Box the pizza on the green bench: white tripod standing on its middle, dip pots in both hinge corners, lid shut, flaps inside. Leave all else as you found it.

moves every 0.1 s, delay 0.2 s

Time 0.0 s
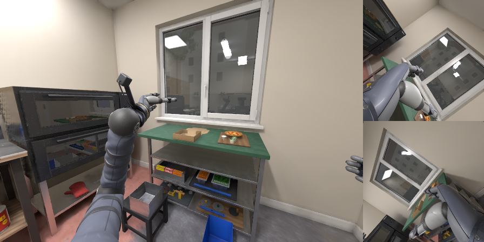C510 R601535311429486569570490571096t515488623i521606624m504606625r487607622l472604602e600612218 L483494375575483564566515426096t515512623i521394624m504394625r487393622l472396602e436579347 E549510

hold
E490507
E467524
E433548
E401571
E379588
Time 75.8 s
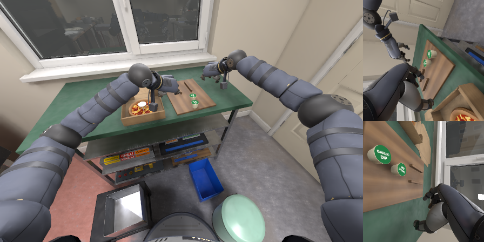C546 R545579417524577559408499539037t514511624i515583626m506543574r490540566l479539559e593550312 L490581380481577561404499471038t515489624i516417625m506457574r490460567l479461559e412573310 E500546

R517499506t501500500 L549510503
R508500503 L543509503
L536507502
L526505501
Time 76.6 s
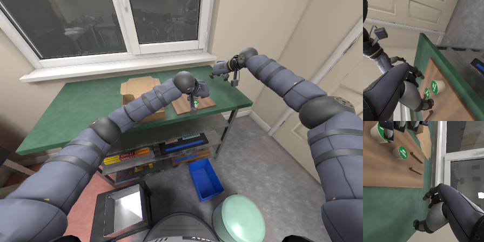C546 R554579420525577559408500539037t515511624i515583626m506543574r490540566l479539559e594550312 L519587383481577561404499471038t515489624i516417625m506457574r490460567l479461559e437574316 E500546

L499507502i500501500r500500499
R500499500 L498514503t500499500
L498518504
L498518504
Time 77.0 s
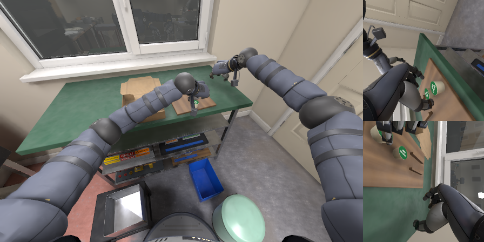C546 R554579420525577559408500539037t515511624i515583626m506543574r490540566l479539559e594550312 L519591383481577561404500471037t515489624i516418625m506457574r490460566l479461559e437576315 E500546

L498516503l500500501
L499512502
L499506502
hold
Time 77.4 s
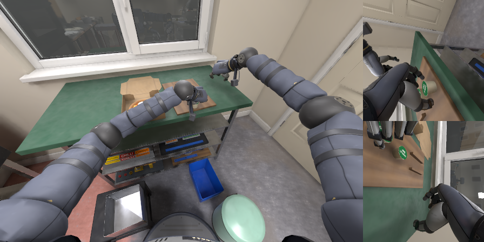C546 R554579420525577559408500539037t515511624i515583626m506543574r490540566l479539559e594550312 L519597385481577561404500471036t515489624i516418625m506457574r490460566l479461560e437579314 E500546

L500500500
Lt500496500i500504500
Lt500489500i500512500
Lt500489500
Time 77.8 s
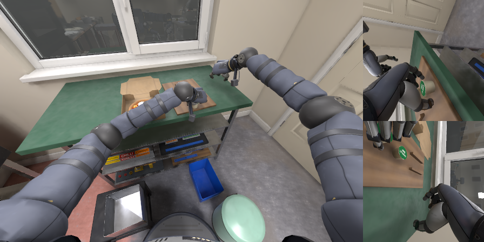C546 R554579420525577559408500539037t515511624i515583626m506543574r490540566l479539559e594550312 L518597385481577561404500471035t515488624i516419625m506457574r490460566l479461560e437579314 E500546

Lt500493500i500503500
Lt500496499i500504499m500500499r500500499l500500499
Lt500496499i500506499m501500497r500500497l501500497
Lt500496499
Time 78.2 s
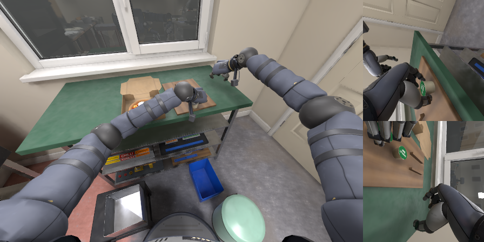C546 R554579420525577559408500539037t515511624i515583626m506543574r490540566l479539559e594550312 L519597385481577561404500471021t515478624i516428625m506457573r490460565l478461559e437579314 E500546

Lm500500497r500500497l501500497
Lt500494499m500500497r500500497l500500497
Li500505499m500500497
Lm500500497r500499498l500499498
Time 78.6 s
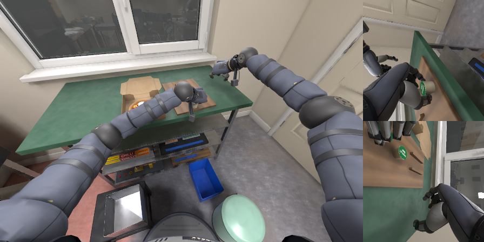C546 R554579420525577559408500539037t515511624i515583626m506543574r490540566l479539559e594550312 L519597385481577561404500471020t515478624i515429625m506457570r490460562l479461556e437579314 E500546

L500498500
L500490500
L499480500m500499499r499499499l500499499
L493469500500499499500
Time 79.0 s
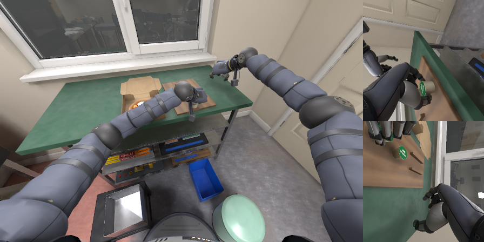C546 R554579420525577559408500539037t515511624i515583626m506543574r490540566l479539559e594550312 L518595385481577561404500471020t515478624i515429625m506457567r490459560l479460554e437578314 E500546

L484465501500496499500
L467476504500493500500e480487502
Re502497499 L454492506500490500500
L447499507500488500500
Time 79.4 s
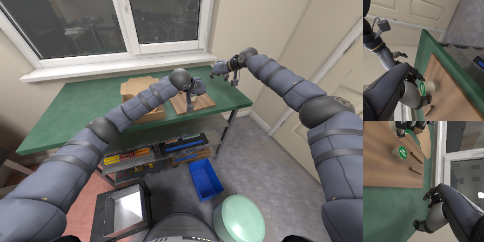C546 R554579420525577559408500539037t515511624i515583626m506543574r490540566l479539559e593550312 L508583386477577560407500464020t515478624i515429625m506456566r490459559l478459553e432572316 E500546

L447500507500488500500
L448500507500488500500
L448501506500488501500
L447500507500488501500
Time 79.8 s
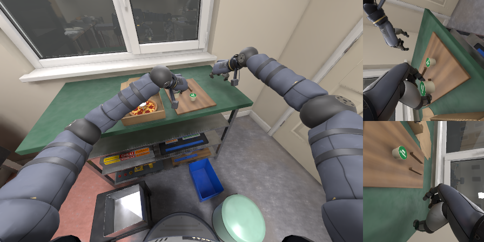C546 R554579420525577559408500539037t515511624i515583626m506543574r490540566l479539559e594549312 L487583389468577556414501449020t515478624i515429625m506456566r490459559l478459553e418573312 E500546

L447500507499488500500
L448500507499488500500
L448500507500489500500
L447500507500489500500
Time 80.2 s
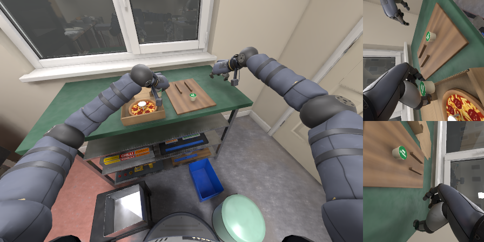C546 R554579420525577559408500539037t515511624i515583626m506543574r490540566l479539559e594549312 L464583391458577548424500435020t515478624i515429625m506456566r490459559l478459553e407573307 E500546

L447500507500488501500e479493489
L448500507500488501500
L451500507500489500500
L461507505500491500500
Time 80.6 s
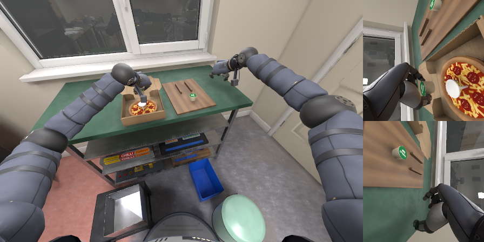C546 R554579420525577559408500539037t515511624i515583626m506543574r490540566l479539559e594549312 L440583394450577540437500422020t515478624i515429625m506456566r490459559l478459553e398572302 E500546

L472513504500493500500
L485522502
L496527500
L500524500501500501500
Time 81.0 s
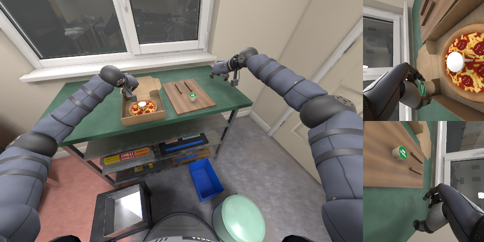C546 R554579420525577559408500539037t515511624i515583626m506543574r490540566l479539559e594549312 L427591396447577535445500416020t515478624i515429625m506456566r490459559l478459553e394574298 E500546

L501518500t499495499i501505499
L501514500
L501510500t499496500i501504500
L500506499t501499500i500501500
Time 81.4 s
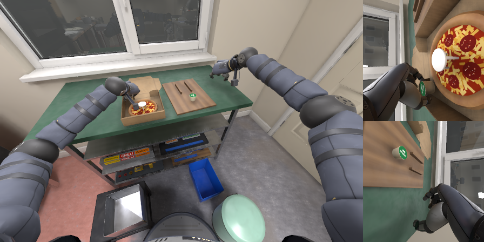C546 R554579420525577559408500539037t515511624i515583626m506543574r490540566l479539559e594549312 L427598396446577535445500416020t514478624i515429625m506456566r490459559l478459553e394578296 E500546

Lt501501500i500499500
Lt501502500i499498500
L500499500t501503500i500497500
Lt500503500i500497500
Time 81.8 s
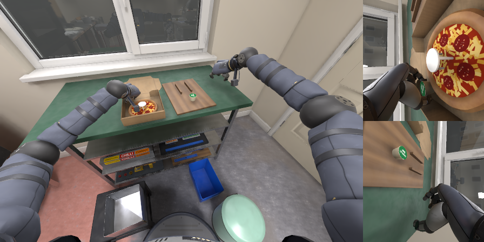C546 R554579420525577559408500539037t515511624i515583626m506543574r490540566l479539559e594549312 L427600396446577535445500416023t515480624i515427625m506456566r490459559l478459553e394578296 E500546

Li500497500m500500502r500500501l500501501
Li500498500m500501505r500500502
Lt500501500m500500506l500500502
Li500499500m500500505r500500502l500500502
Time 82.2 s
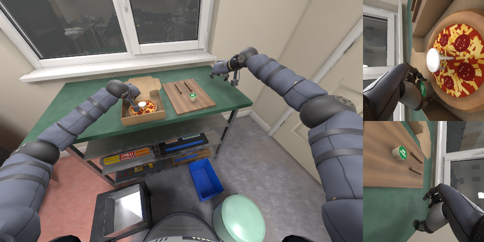C546 R554579420525577559408500539037t515511624i515583626m506543574r490540566l479539559e594549312 L427600396446577535445500416027t515482624i515424625m506456568r490459560l478460554e394578296 E500546

Lm500500503r500500502
L500500500m500500502r500500502l501500502
Lr500500502
Lr500500502l501500502
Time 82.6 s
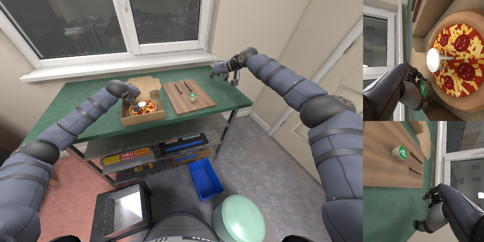C546 R554579420525577559408500539037t515511624i515583626m506543574r490540566l479539559e594549312 L427600396446577535445500416028t515483624i515423625m506457573r490459563l478460556e394578296 E500546

Lr500500502
L500498500
R497500498 L500491500r500501501l500501501
R494501496 L500482499
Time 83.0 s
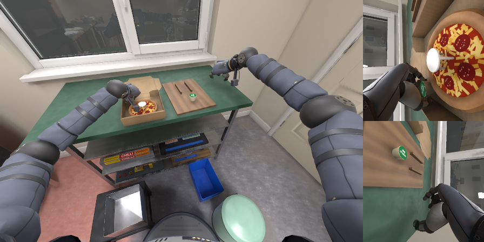C546 R553579420525577559408500539037t515511624i515583626m506543574r490540566l479539559e594549312 L427599396446577535445500416028t515483624i515423625m506456574r490459565l479460558e394578296 E500546

R491502495 L499469498500499499500r500501501
R488503493 L498462495500497497500l501500501
R485503491 L495471487500493493500
R482503490 L492486479501490490500
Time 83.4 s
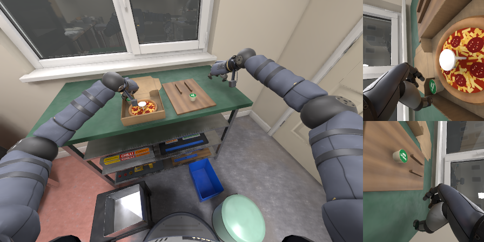C546 R549580417525577559408500539037t515511624i515583626m506543574r490540566l479539559e594550311 L426586394448578534448502415028t515483624i515423625m506456574r490460566l479461559e393574298 E500546

R478503489e501498499 L491494476501488489500
R476504488e500497500 L491496476501487488500
R477504488e499499501 L491496476501487488500
R478505487e498500501 L491496476500487488500e486499486
